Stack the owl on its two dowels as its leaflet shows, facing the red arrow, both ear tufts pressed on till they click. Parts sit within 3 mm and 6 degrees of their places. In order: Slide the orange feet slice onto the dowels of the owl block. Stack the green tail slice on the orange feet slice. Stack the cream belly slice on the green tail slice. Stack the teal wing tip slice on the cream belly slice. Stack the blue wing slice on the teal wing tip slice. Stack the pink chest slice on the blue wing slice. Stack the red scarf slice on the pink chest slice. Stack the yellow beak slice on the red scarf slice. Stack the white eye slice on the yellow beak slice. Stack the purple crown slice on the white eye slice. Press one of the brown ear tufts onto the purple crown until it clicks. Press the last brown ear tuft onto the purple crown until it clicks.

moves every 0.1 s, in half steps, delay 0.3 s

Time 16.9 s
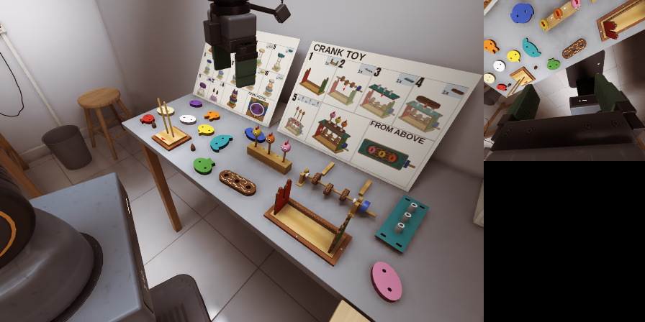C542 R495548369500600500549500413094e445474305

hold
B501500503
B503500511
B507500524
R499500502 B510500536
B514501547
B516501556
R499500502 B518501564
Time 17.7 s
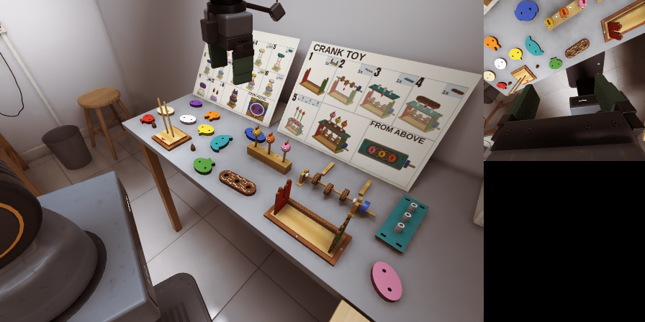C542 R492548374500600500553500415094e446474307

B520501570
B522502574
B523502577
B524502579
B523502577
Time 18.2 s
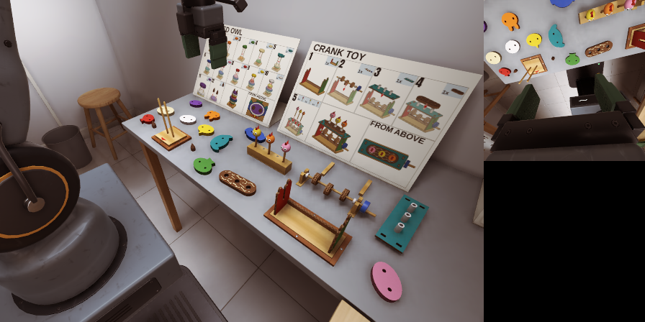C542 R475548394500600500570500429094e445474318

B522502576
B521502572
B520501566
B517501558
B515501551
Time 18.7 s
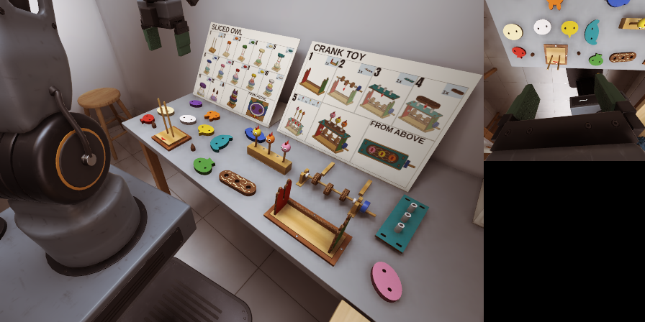C542 R447548414500600500588500452094e441474332

B512501542
B509501529
R503500499 B505500517
B502500507
R503500499
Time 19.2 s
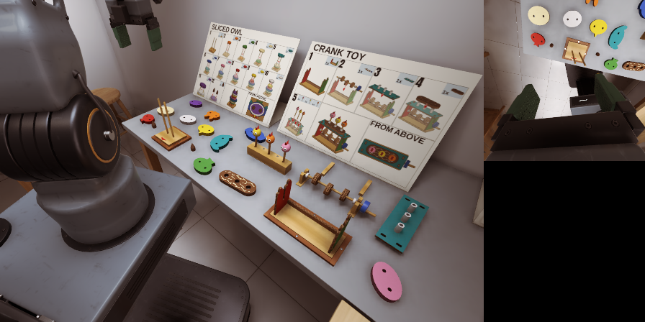C542 R427548423500600500595500470094e436474342

hold
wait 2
R500506500
R500520500e500518500
R500536500e500536500
R500546500e500544500
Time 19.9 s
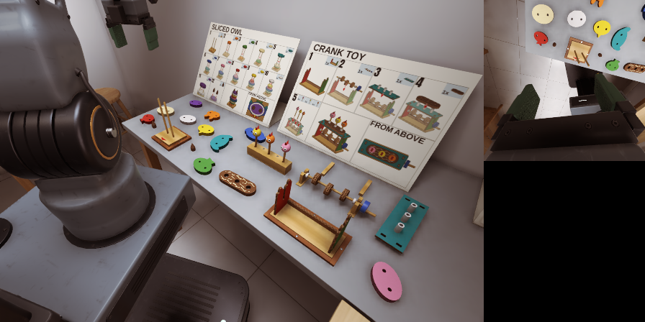C542 R425548423500600500596500472094e435474343

R500544500e500542500
R500538500e500542500
R500524500e499534497
hold
hold
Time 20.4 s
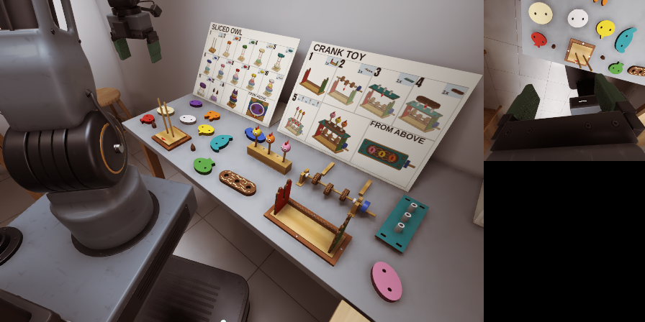C542 R425558423500600500596500472094e435482344

hold
hold
hold
R518522509500506500480
R538544519500512500500
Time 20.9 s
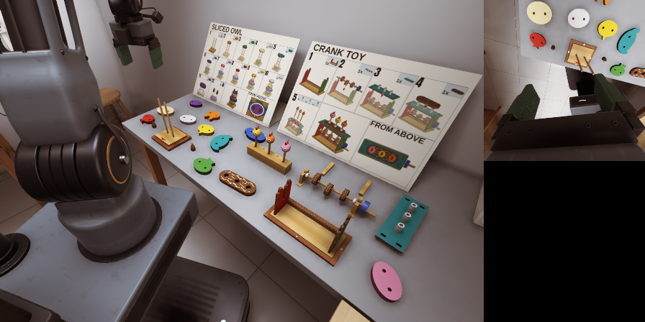C542 R425561423500600500596500472094e435487343

R552560526500516500500
R557566526500518500500
R560570528500518500500
R561572531501518498500
R561572531501520498500
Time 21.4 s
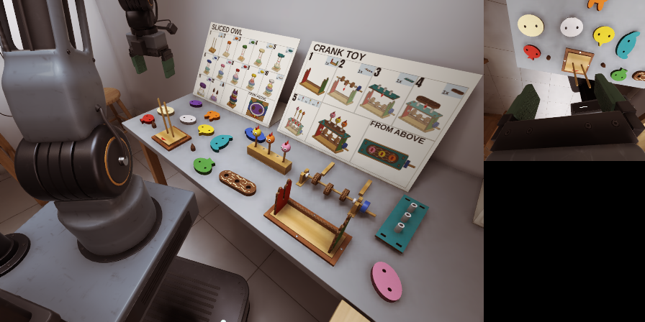C542 R433570428500600500593500463089e437489348

R562572530500520500500
R562572530500520500500
R562572530501520498500
R561570531501518498500
R559568530503518499500
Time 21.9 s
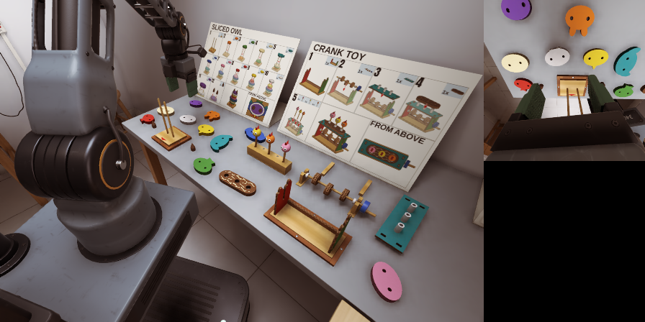C542 R449590436499600499585500447074e442497362

R552562526502518501500
R542550519500514500500
R526530512
R508510505501502498500
hold
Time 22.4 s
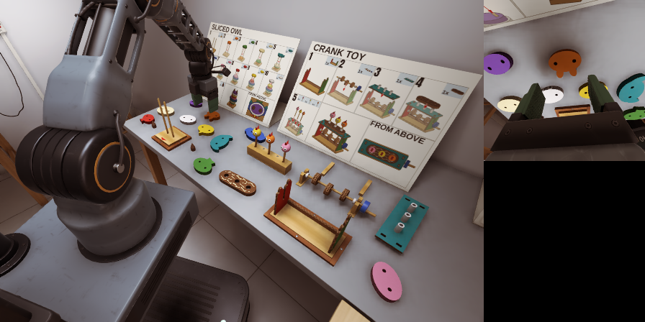C542 R465608443499600500575500434074e450510374

R500500500
hold
hold
hold
R500516500
R500534500
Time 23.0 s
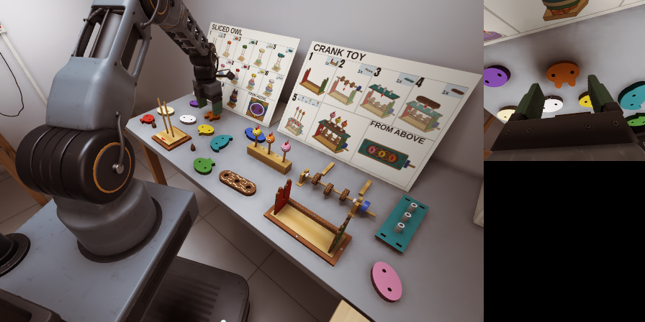C542 R467610444500600500574500432074e452513376

R499540502
R500530500
R500520500
R500512500
R500506500
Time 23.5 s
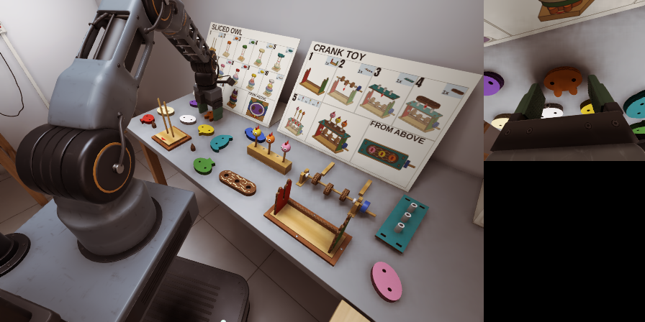C542 R467617445500600500574500432074e453516378

hold
R500500500500500500482
R500500500
hold
hold
hold
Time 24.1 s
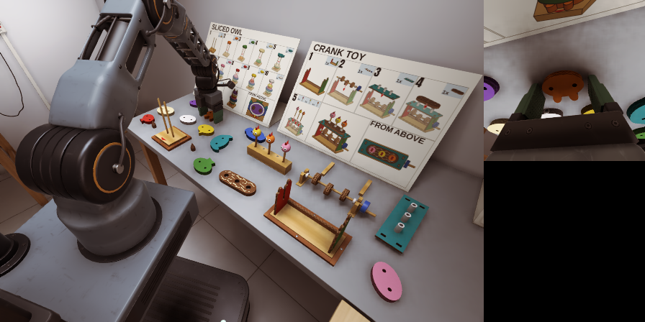C542 R467619445500600500574500432074e453518379

hold
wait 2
R498466496
R494432491
R479412477
R464412463
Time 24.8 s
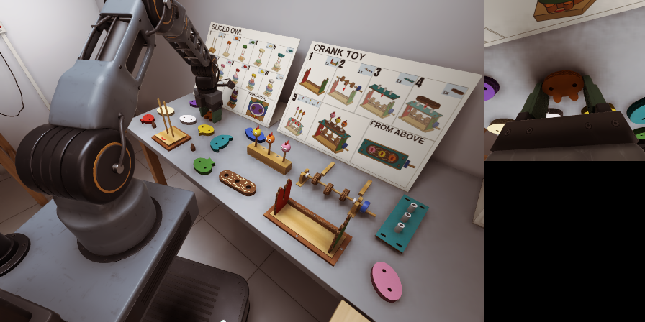C542 R467619445500600500574500432059e453518379

R452416449
R446424440
R441432437
R437434434
R437436432
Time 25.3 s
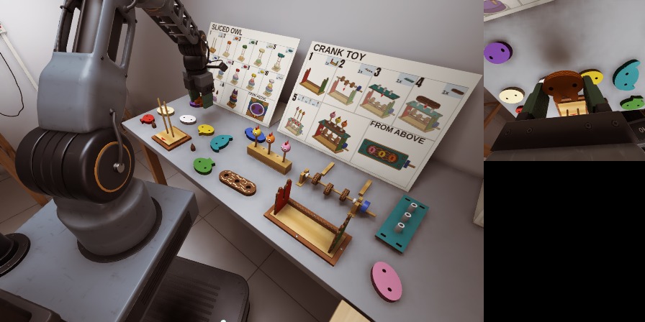C542 R460598437500600500574500432059e448502367

R438440433
R450452445
R463466460
R475476472
R483484482
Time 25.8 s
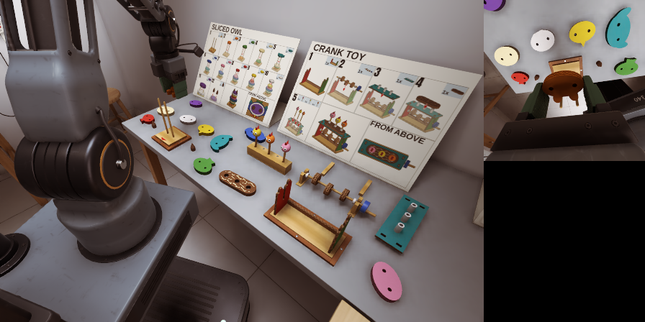C542 R444581419500600500574500432059e440488346

R491492492
R497498498
hold
hold
hold
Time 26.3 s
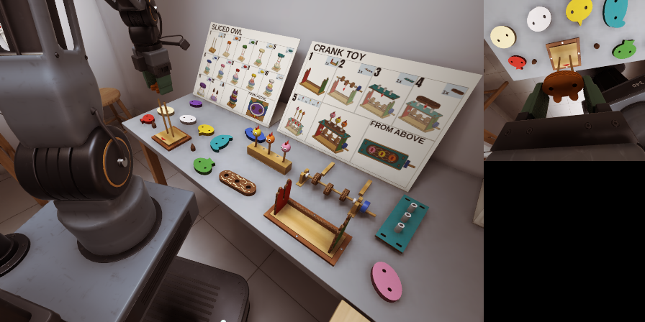C542 R437575412500600500574500432059e438485338

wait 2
R490518486
R480534476
R484534480
R492524490
R498516496
R500510500
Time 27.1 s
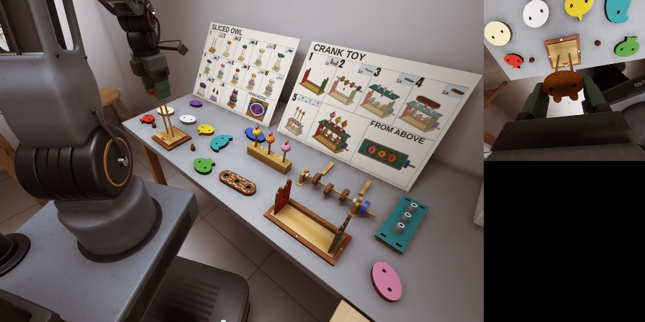C542 R435578410500600500574500432059e438485338

R500510500
R500510500
hold
hold
hold
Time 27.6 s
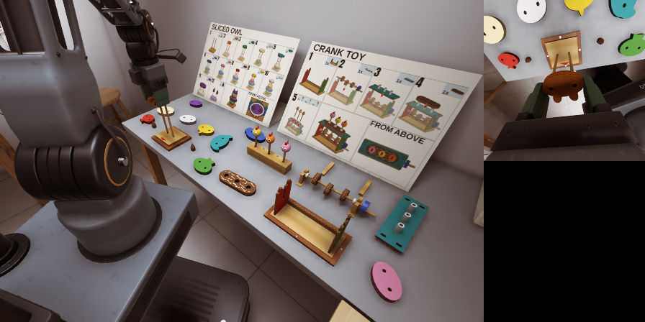C542 R434583409500600500574500432059e437485339

R500512500498500503500
R500526500493500507500
R502526501484500514500
R500516500478500519500
R498510499476500523500
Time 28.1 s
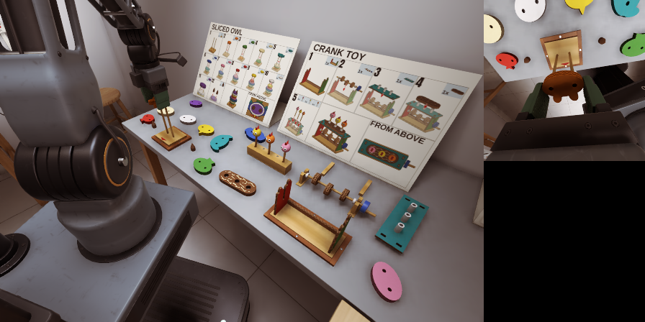C542 R434585409498600499574500432059e438485340

R498516499473500523500
R500516500473500523500
R500514500475500524500
R501512498475500524500
R501516498473500523500
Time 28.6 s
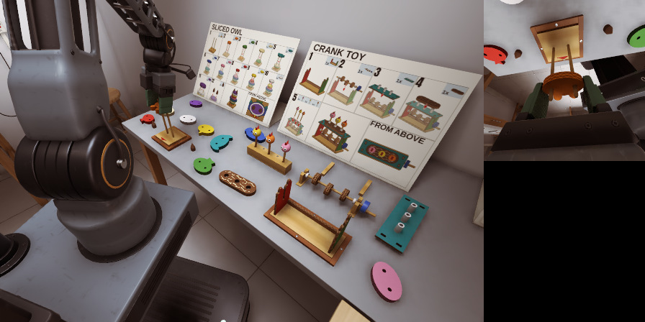C542 R434589409480596478574500433059e440490351

R500514500473500523500
R500516500473500523500
R500516500473500523500
R500518500477500521500
R500528500493500507500
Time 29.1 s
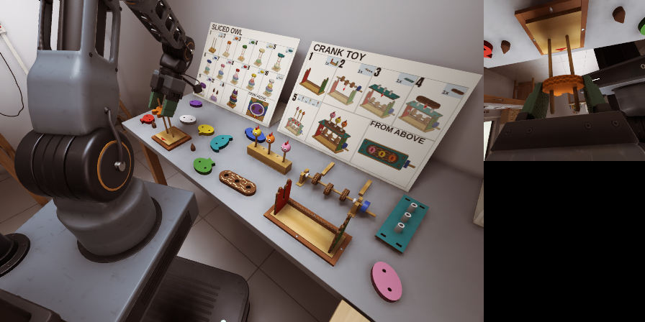C542 R434592409461581457574500433059e445498363

R500542500507500493500
R498546499509500489500
R501550498
R502554501
R500550500
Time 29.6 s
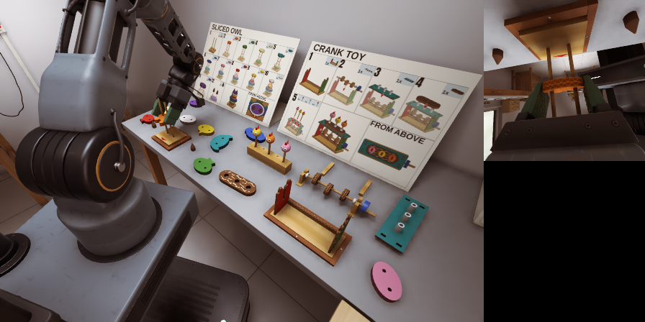C542 R434600409455575451574500433059e447506371

R500534500
R500518500
R500506500
hold
hold
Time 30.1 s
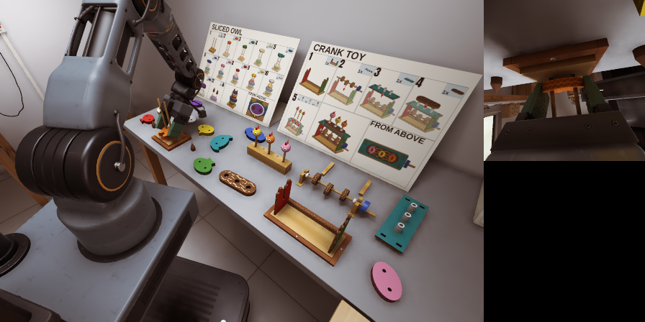C542 R434611409456575451574500433059e448512376

R500500500500500500513
hold
hold
hold
hold
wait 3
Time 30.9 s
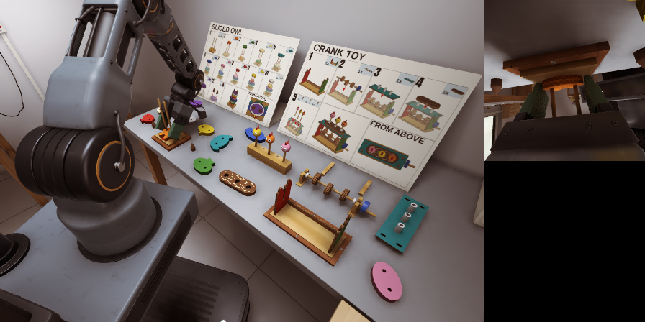C542 R434612409456575451574500433067e448512376

R503466502500500500512
R504428505503500499500
R509402508505502496500
R511394512505502496500
R515390514505504496500
R517394506506504494500
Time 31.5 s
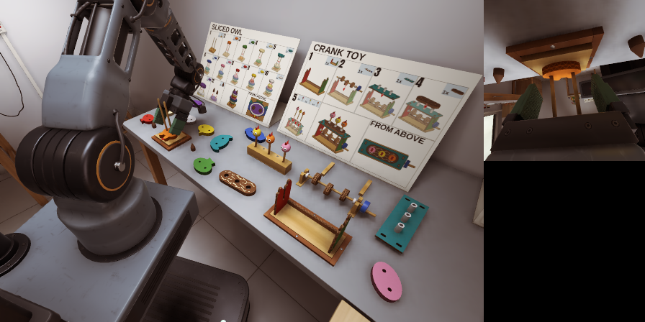C542 R434604409456576452574500433084e448508373

R530404486509504489500
R545426462513506487500
R556472438514506485500
R557520425514506485500
R552552422510506488500
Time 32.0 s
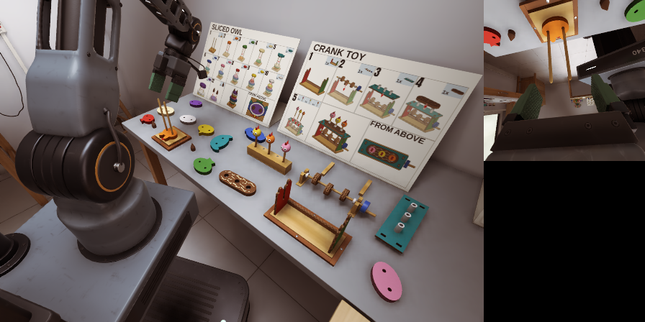C542 R439577410460582459572500430084e447495358

R548564419510506488500
R546570423510506488500
R543574428511506486500
R543580432512506484500
R538582439514506481500
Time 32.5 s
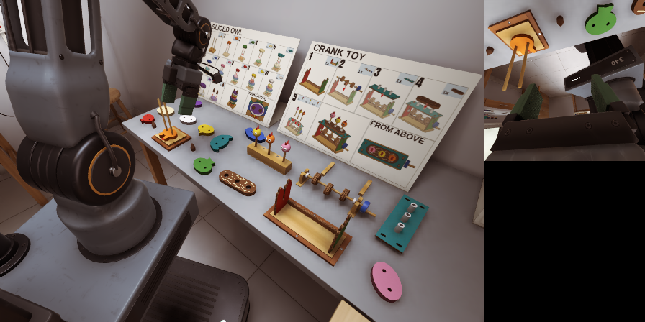C542 R454582391468590471567500426084e448486341

R532580454516508479500
R522572469516508479500
R511544486509506486500
R504514498503502495500
hold
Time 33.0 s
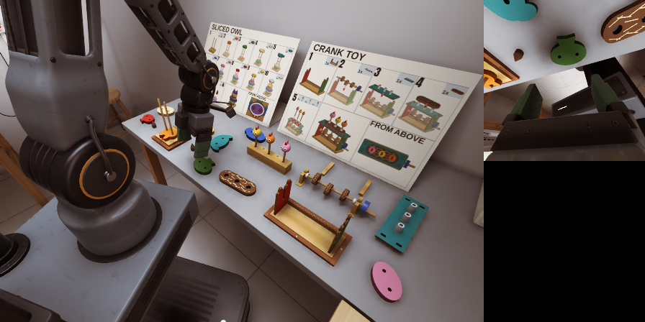C542 R464603374480597485562500421084e451486338

hold
hold
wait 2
R500522500
R501544503
R501544503
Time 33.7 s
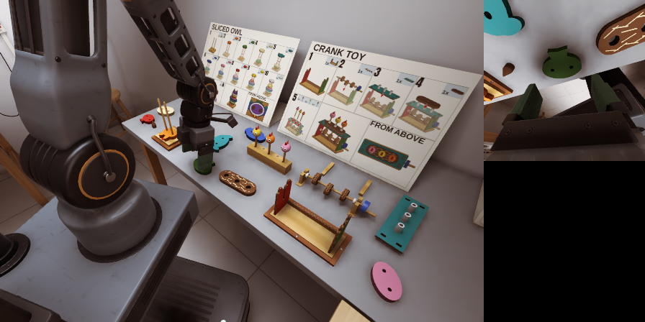C542 R466608373486598490560500420084e452487340

R502532501
R500520500
R500512500
R500506500
hold
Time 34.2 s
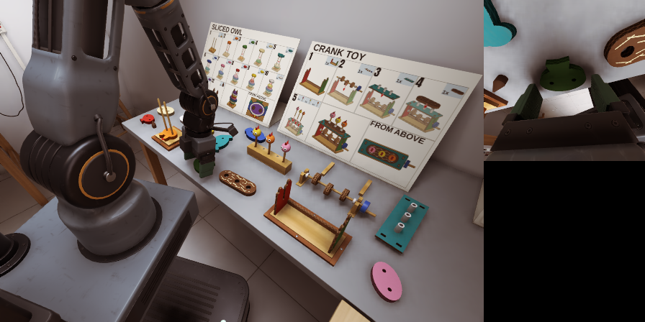C542 R466617373486598489560500420084e457491347

hold
R500500500500500500483
hold
hold
hold
hold
